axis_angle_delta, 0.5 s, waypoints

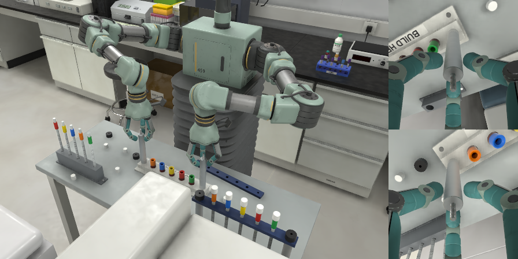R 467 -81 152, 0 0 -100, 89 46 0, 28, tips 0 -22 147, 19 11 147, -19 11 147. L 468 175 151, 0 0 -100, -3 100 0, 27, tips 0 21 146, 19 -11 147, -19 -11 147. Base. Camera 1181 557 831, -71 -42 -57, -51 86 1

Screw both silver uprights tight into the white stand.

right position: 0.0 0.0 0.0; rotation: -0.02 0.03 1.00 3.6; gripper: 1.9; thumb: 0.0 0.5 0.0; index: -0.4 -0.3 0.0; middle: 0.5 -0.2 0.0
left position: 0.0 0.0 0.1; rotation: -0.01 0.03 -1.00 1.1; gripper: 1.9; thumb: 0.0 -0.4 0.0; index: -0.4 0.3 0.0; middle: 0.5 0.3 0.0
base: 0.0 -0.1 0.0
